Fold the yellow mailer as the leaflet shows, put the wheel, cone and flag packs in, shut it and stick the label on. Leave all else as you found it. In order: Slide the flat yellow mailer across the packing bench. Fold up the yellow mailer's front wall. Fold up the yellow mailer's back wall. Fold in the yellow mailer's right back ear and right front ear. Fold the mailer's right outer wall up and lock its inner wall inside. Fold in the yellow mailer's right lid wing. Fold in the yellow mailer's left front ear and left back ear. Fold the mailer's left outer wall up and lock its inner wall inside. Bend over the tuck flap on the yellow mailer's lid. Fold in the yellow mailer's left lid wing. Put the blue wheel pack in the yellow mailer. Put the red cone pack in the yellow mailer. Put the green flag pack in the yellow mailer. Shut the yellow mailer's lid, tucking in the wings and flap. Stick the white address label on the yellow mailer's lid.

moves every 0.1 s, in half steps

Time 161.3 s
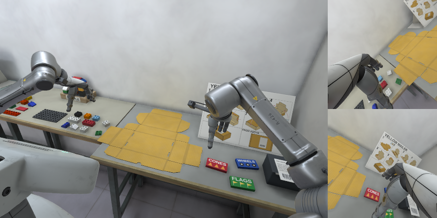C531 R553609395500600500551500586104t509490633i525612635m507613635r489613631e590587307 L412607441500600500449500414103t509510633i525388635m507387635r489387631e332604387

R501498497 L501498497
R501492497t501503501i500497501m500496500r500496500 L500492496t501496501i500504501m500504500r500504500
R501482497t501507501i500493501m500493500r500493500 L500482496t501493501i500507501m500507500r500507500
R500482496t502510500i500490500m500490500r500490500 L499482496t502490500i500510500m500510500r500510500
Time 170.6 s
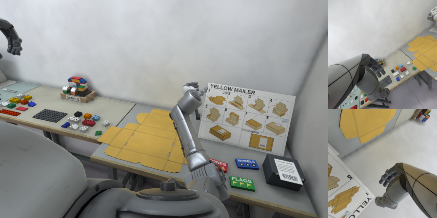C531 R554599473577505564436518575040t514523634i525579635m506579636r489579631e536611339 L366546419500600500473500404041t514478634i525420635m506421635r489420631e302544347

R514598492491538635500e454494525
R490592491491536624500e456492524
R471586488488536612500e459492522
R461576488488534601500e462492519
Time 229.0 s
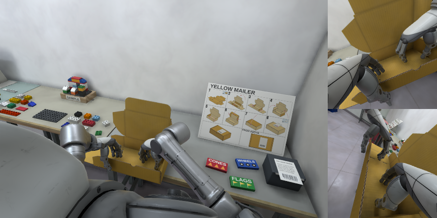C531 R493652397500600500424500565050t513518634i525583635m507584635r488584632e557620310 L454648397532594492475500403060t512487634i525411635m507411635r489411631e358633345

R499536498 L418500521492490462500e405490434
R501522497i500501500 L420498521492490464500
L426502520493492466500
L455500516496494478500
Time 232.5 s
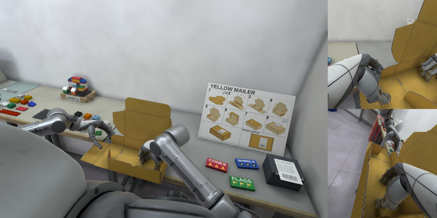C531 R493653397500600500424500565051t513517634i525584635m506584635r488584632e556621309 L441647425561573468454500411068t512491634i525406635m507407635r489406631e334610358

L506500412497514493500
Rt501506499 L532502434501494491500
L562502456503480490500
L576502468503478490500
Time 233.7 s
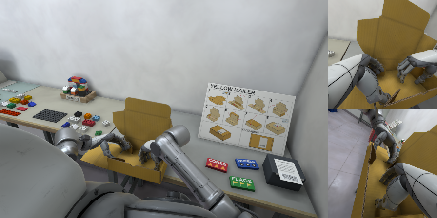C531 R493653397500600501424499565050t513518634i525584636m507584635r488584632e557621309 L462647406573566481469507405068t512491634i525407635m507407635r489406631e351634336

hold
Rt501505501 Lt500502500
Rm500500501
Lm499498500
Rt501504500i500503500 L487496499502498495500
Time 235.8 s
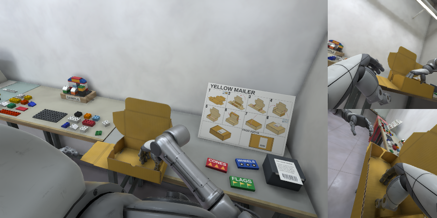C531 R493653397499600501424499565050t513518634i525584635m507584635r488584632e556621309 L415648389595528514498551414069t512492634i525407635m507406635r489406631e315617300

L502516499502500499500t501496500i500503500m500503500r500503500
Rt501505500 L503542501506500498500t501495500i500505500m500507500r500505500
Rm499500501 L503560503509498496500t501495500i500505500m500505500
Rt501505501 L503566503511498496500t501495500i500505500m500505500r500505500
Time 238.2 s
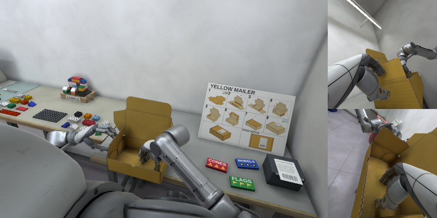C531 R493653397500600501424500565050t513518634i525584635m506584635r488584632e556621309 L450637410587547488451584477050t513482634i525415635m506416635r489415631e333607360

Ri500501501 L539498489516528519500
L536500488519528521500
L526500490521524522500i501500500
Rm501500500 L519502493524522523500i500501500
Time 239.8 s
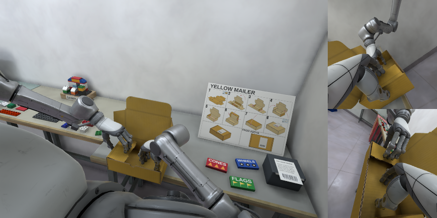C531 R493653397500600500424500565050t513518634i525584635m507584635r488584632e556621309 L459641406526596492408528528051t513484634i525417635m507416636r489415631e352562393

Rm499498501 L503508497500500506500t500498499i500501500m499503499r500502500
L503518497503500512500t500499500i500504500m499507499r500505500
L503524497504500516500i500508500m500510499r500508500
Ri500500501 L502528499505500517500i500510500m500500499r500510500
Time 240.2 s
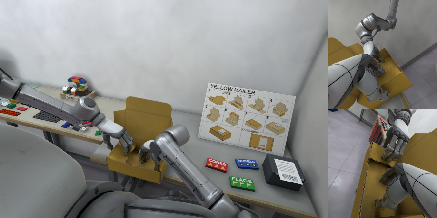C531 R493653397500600500424500565050t513518634i525584635m506584635r488584632e556621309 L459644406520598494406521528047t513484634i525421635m506419636r489420631e356560395

L498526501505500519500i500511501m500498500r500511500
L496524501505500519500t500492499i500502500m500502500r500504500
Rm500498500 L496520501505500517500t500492499m500505500
L495518504506500515500t501491499i499501499m500507499r499500500
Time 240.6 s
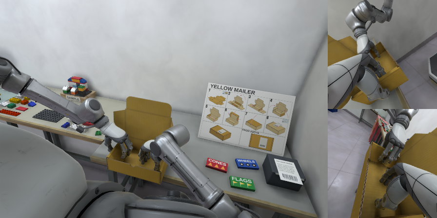C531 R493653397500600501424500565050t513518634i525584636m506584636r488584632e556621309 L458649406507600497404508529038t514478634i525426635m506422635r489428631e363554397

L495514504505500513500t500495499m500505499
L495508504503500512500t500496500i499505499m500504500r500502499
L497504503t499497500i500505499m500503500r500503499
Ri501500500 L497500503t500496500m500503500r500501500
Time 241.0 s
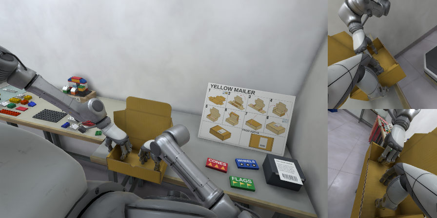C531 R493653397500600500424500565050t513518634i525584636m506583635r488584632e556621309 L457651407500600500404500529029t515473633i524428635m506427635r489429631e368550399

Rm500499500 L496500501t500495499i500505499m500503499
Lt500494499i500505499m500504500
Lt500494499i499506499r500501500
Rt501506499 Lt500493499i499507499m500504500
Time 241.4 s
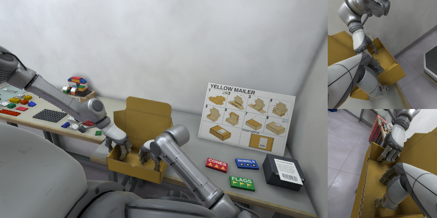C531 R493653397500600500424500565050t513518634i525584635m506583635r488584632e556621309 L457651407500600500404500529024t515470633i525430635m506429635r488430631e367550399

L500500500499500498500t500491498i499508499m500505499r500502500
Ri500499500 L498500501497500488500t500489497i499509498m500506498
Rm501500500 L496500500494500479500t501487497i499510498m500506498r500502499
L494500500491500471500t501485496i499510497m500506498r500502499
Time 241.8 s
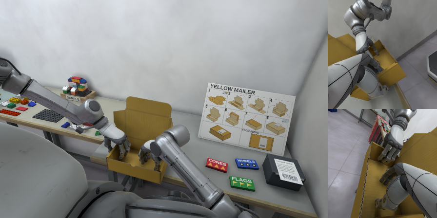C531 R493653397500600501424500565050t513518634i525584635m507583635r488584632e556621309 L457650407510599497405510529021t515469633i524432635m507432635r488432631e362555397

L492500501490500469500t501484496i499510497
Rt501506500m500500501 L492500501493498471500t501483496i499510497m500505499
L494502500495498476500t501483495i499511496m499506498
Ri500499501m499501501 L494502502495500483500t501482495i499512497m499507498
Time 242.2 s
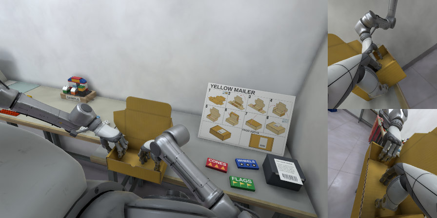C531 R493653397500600501424500565050t513518634i525584635m507583635r488584632e556621309 L456650408527596492408528527019t516467633i525432635m506431636r488431631e352569391

L494502502496500489500t501482495i499513496m499508497r500503499
Rt501506500 L494502502497500493500t501482494i498515495m500509496
L494502500t501482494i498516494m500510496
L494500500t500481494i498517494
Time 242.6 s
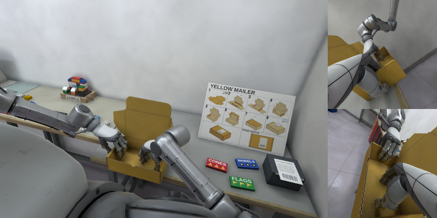C531 R493653397499600501424499565049t513518634i525584636m506583636r488584632e557621309 L455650408531595491409532527018t516465633i525431636m507431636r488431631e349572390

Ri500498500m500501500 L494500500t500481493m499511495
Lt500480493i498518493r500504499
Lt500479493i497519493m500512495r500505499
Rt501505500 Lt501478492
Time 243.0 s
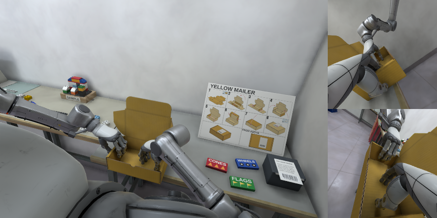C531 R493653397500600500424499565050t513518634i525584636m506584635r488584632e557621309 L455650408531595491409532527015t516464633i525433636m507432636r488431631e349572389

L496502500501500502500t501478492i497519493
Rt501505500i499497500 L500504500504500516500t500478491i498519492m499511495r500505499
L504506499507500529500t501475490i498521492m499513495
Rt501505500 L506510498510498537500t501474490i498522492r501505499
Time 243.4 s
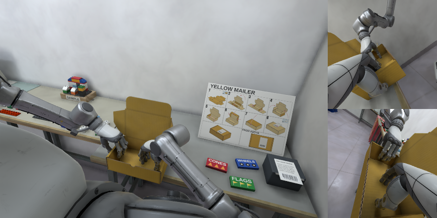C531 R493653397500600500424500565050t513518634i525584636m506584635r488584632e556621309 L455650408522597493407523528014t516464633i525434635m507434635r488433631e353566393

L506516498511498539500t501472488
L503522497512500541500t501470487i497520492r500504499
Rt501504500 L501524497511500539500t502468486
L498524501506500526500t504466485i497520492
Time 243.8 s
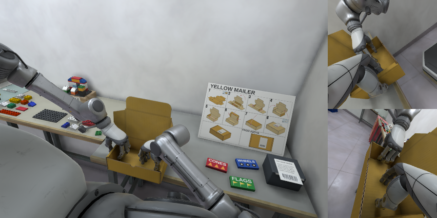C531 R493653397500600501424500565050t513518634i525584636m506584635r488584632e556621309 L456651408497600501404497529012t516466633i525437634m507437633r489436630e369548399

Lt504465484m499510497r500503499
L494518500t504465484i497517493
Ri500497499 L499512498501500502500t504466484i496517493m500508498r500502500
Lt504467484i496518492m500509497
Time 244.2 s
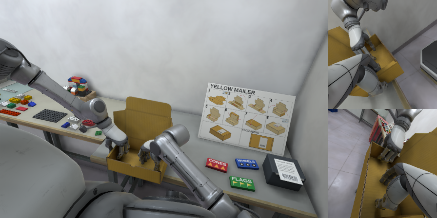C531 R493653397500600500424500565050t513518634i525583635m506584635r488584632e556621309 L455652408492600502404492528003t517461632i521441634m507441633r489439630e372546400

Ri500497500 Lt504467484
Lt502474489i502516493m499506497r500501500
L500510500t501491497i503506498m500502499
Ri500499501 L499508498t500500499i501499500m500499500r500499500
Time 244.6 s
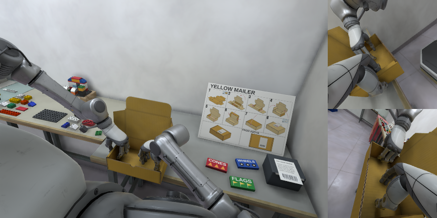C531 R493653397500600500424500565049t513518634i525582635m506584635r488584632e556621309 L455652408492600503404492528004t517462632i523442634m506441633r489440630e373546400

L499506498t500500499i499499500r500498500
Ri500500501 L499500498t500499500i499499500m500499500
Rm500500501 L499470498t500499500i499499500m500499500r500498500
Ri500501500 L502438499t500502500i499497500m500497500r500496500
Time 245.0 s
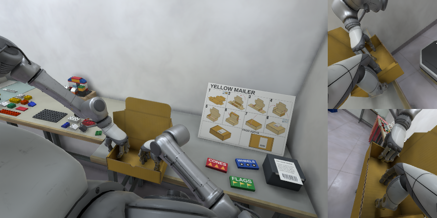C531 R493653397500600500424500565049t513518634i525582636m507584635r488584632e557621309 L455649408492600503404491528008t516463632i521439634m506439633r489438630e372544400

L502418499t499507500i500491500m501490500r500492501
Ri500502500 L498422501t498510501i501488501m501487501r500490501
L480442508496500491500i503491501m500491501
L463468515493500483500t499503501m500496501r500496501
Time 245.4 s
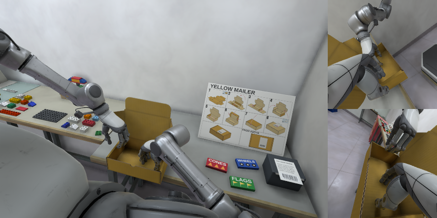C531 R493653397500600501424500565049t513519634i525583635m507585635r488584632e556621309 L453635409496600502404495528029t515473633i523427635m507427634r488427631e367533398

Ri500502500 L464498512495500487500t500500501i503499501r500498501
L483514507498500494500m500500501
L500522500
L504520499
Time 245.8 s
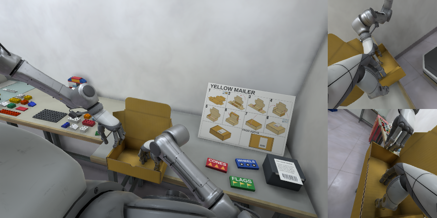C531 R493653397500600501424500565049t513518634i525583635m507584635r488584632e556621309 L450636410501600500404501528028t515472634i525429635m507427635r488426632e360539396

Ri500503501 L499524498i500498500
Rm500499501 L496530500i500496500
L494536502i500495501m500498501
Rt500503500i501503500m500498500 L494538502i500494502m500497502
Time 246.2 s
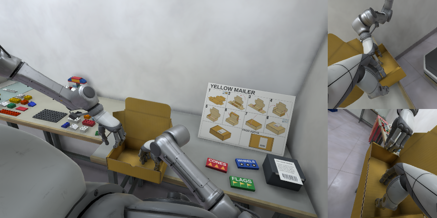C531 R493653397500600501424499565049t513519634i525583636m506585636r488584632e556621309 L451637410502600500404502528026t515472634i525431633m507429633r488426632e359541396

L492538501i500493503
Li500492503m500495503
Rt500502500m500497500 Li501491504
Li501490504m500494504
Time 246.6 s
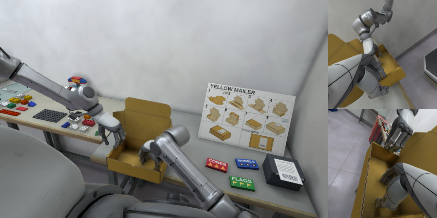C531 R493653397501600501424500565049t513519634i525583635m506585635r488584632e556621309 L451637410503600499404503529026t515472634i525431634m506429634r488426632e359542396

Ri500503501 Li501489504
Rt500502501 Li501488504m500493504
Rm500496501 Li501488504
Rt500501500m500497500 Li501487503m500493503
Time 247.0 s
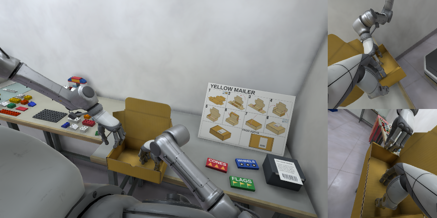C531 R493653397501600501424500565048t513519635i525583636m506583636r488584632e556621309 L451636410503600499404503528027t515472634i525430635m506428635r488426632e359542396

L494536502t500501500i501485503m500491503r500498500
Rm500499500 L494506502499498503500t499505500i501480502m500487503r500495500
Rt500501500 L494474502497494497500t499508500i500476501m500483502r500492500
L500456504492488486500t499508500i500485499m500482501r500492500
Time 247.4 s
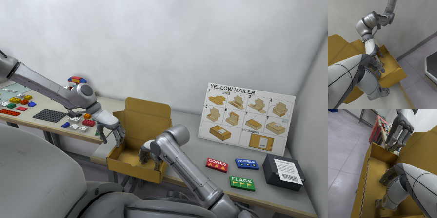C531 R493653397500600500424500565048t513517634i525582635m506581635r488584632e556621309 L450635410504600497404505527047t514477634i525411637m507416637r488421632e357541395

Rm500502500 L498448505487484477500i500502499m500497499
Ri500505500 L496454506483482472500i500509499m500505498
Ri500505500m500502500 L497458508483480472500
L497460510484480470500m500504499
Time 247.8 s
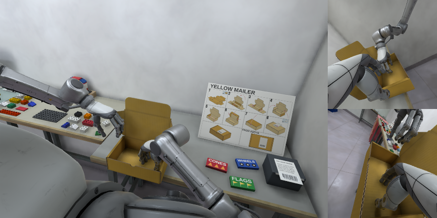C531 R493653397500600500424500565048t513518634i525583635m507582635r488584632e557621309 L450624411525596487404526511050t513482634i525415635m507415635r488416632e345546391

Ri500505501m500502501 L497460508484480470500
L497460508483482468500i500501500
L498460507481482469500
Rm500503501 L498462507481480469500
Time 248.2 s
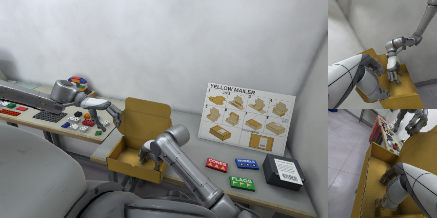C531 R493653397500600500424500565048t513519634i525583635m506582635r488584632e557621309 L450616412544588481410544497049t513482634i525416635m506416635r488416632e335555385

Rt500500501 L498462507484480470500
Ri500506501 L498462507484480470500
L499462509482480471500
Rm500503501 L501468519480482471500
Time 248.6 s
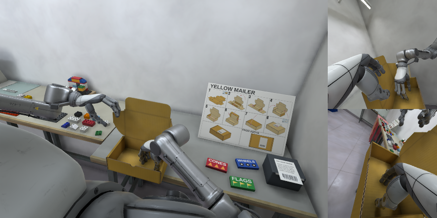C531 R493653397500600500424500565048t513519635i525583636m506583635r488584632e557621309 L451606414566572478425561476049t513482634i525416635m506416635r488416632e329565378

Rm500503501 L504472531476482473500
Rt500499500 L508478548473484476500
L512482562470486478500
Rm500504501 L514486570469486480500
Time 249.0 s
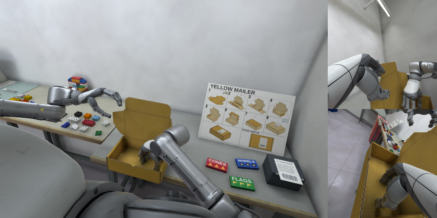C531 R493653397500600500424500565048t513518634i525583636m506583635r488584632e557621309 L453601425579555473439566457049t513482634i525416635m506416635r488416632e330574377

Rt500499500 L517488564471486481500
L532492537482490488500
Ri499507501 L549496504
Rt500499500 L559498485
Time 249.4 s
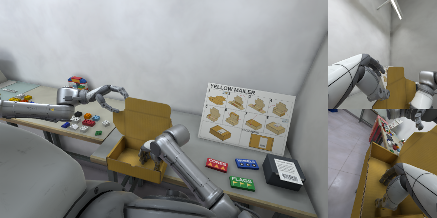C531 R493653397500600500424500565049t513518634i525583636m506583635r488584632e557621309 L460599430584547472446565446049t513482634i525416635m506416635r488416632e337579380

L557500482502500499500
Ri500508500m500504500 L536502483514504497500
L514502486527510492500
L502502488534514489500
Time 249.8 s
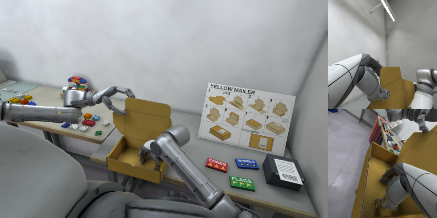C531 R493653397500600500424500565050t513519634i525583635m506585635r488584632e557621309 L467599427584547474446573457049t513482634i525416635m506416635r488416632e342584382

Rt500498500 L500502489535514491500
Rm500502501 L502502488535512491500
Rm501501501 L499502487535512491500
Rt500499501i500504501m500502501 L499504487535514491500
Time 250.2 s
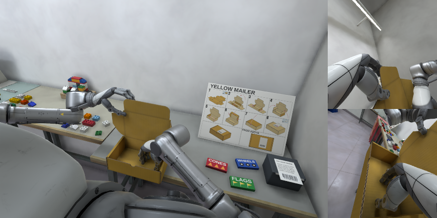C531 R493653397500600501424499565050t513518633i525583635m506585635r488584632e557621309 L466600425585547478449584482049t513482634i525416635m506416635r488416632e344587382

Rt500505500i500499500m500499500 L497504488535514491500
Rt500509500i500496500m500498500 L500506489536514492500
Rt501511499i500495500m500497500 L500510489536514492500t500501500
Rt501510499 L500512489536514494500
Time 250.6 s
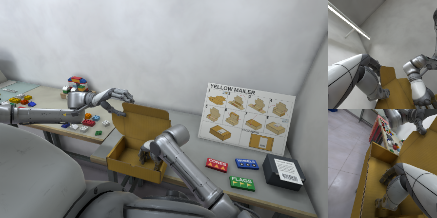C531 R493653397500600500424500565048t513518634i525582635m506583635r488584632e556621309 L466601423587547482454588508048t514479634i524414635m506416635r488416632e347588382

Rt500508499i500497500 L500514489536514494500t499503500i502503500
Rt500506500i500498500 L502518488538512494500t499505500i502505500
Rt500504500i500499500 L502522488538512494500
Rt500503500m500501500 L502526488539512495500t499508501i502506500
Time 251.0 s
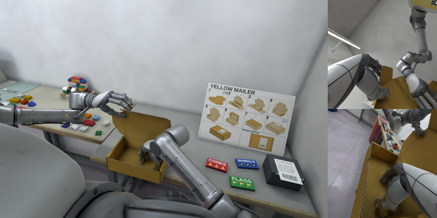C531 R493653397500600500424500565048t513519634i525582635m506582635r488584632e556621309 L465603420588546487460585534047t514478633i524413635m506416635r488416632e349589383

Rt500502500 L503528490540510497500i502507500
L503532490540506497500t499508501e508500503
Rt500501500i500500501 L503536490540504499500t499508500i501506499
L503542490540502504500t498509500
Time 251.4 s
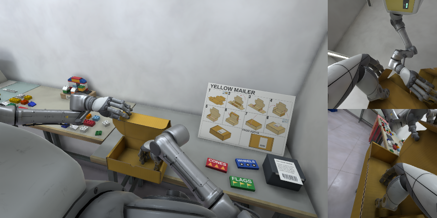C531 R493653397500600500424500565048t513518634i525582635m506583635r488584632e556621309 L465609418588547497463573557048t514480634i525417635m506416635r488416632e349589383

L503546490541500505500t498509500
Ri500501500 L503552492538494509500
L505554491533490508500i500504500
Rt500501500 L504538494522492506500t500501500i499502500r500501500
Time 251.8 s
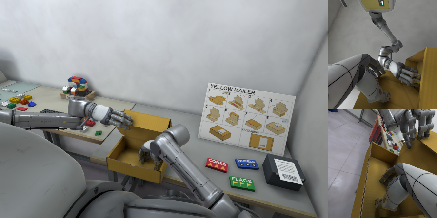C531 R493653397500600500424500565048t513518634i525582635m506583635r488584632e556621309 L466618417586549511458557571054t512487634i526420635m506414635r488416632e347592381

Lt501491499i499501500m500504499
Rt500502500i500500501 Lt501489499
Rt500504500i500499500 Lt501491499
Rt500504500m500499500 Lt500502501i500496501m500503500r500499500
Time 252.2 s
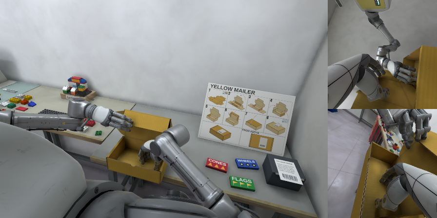C531 R493653397500600500424500565048t513518633i525582635m506583635r488584632e556621309 L466620417586550514457553573043t514478633i525421635m506416635r488416632e347592380

Rt500504500
Rt500504500 L501500502r501500499
Lr501502499
Rt500505500
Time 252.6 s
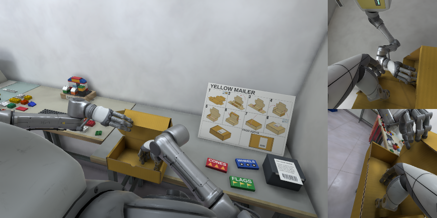C531 R493653397500600500424500565048t513518633i525582635m506583635r488584632e556621309 L466620417586550514457554573049t513482634i525417636m506417635r489414631e347592380

Rt500505500
Rt500505500 Lr500503500
L496498501498500501500r500504500
L472480505484500504500
L443462507471498507500
L427456511462498508500r501505500
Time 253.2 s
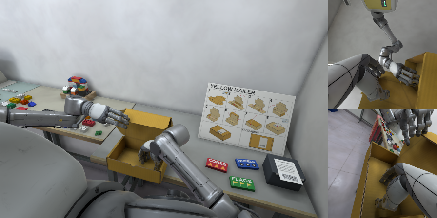C531 R493653397500600500424500565048t513519634i525583635m506583635r488584632e556621309 L460616418584553510455559567049t513482634i525417636m506417635r489415631e343588380

Rt500504500 L429466515461496511500m500499500
L437492525466494518500
L443516531468492523500r499500500
Ri500499501 L447528534471492524500r499498500
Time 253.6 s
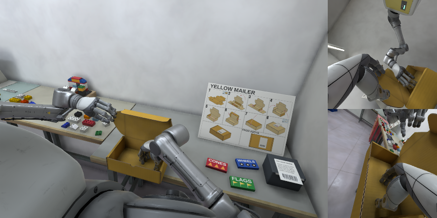C531 R493653397500600500424500565048t513518634i525582635m506583635r488584632e556621309 L446614422577564499445568549049t513482634i525417636m506416635r489419631e336580380

L445530535471492524500r499497500
Rt500503500 L447530534472492526500r500498500
Rt500503500 L450528532473492525500
Rt500502500m500501500 L468516521483494517500
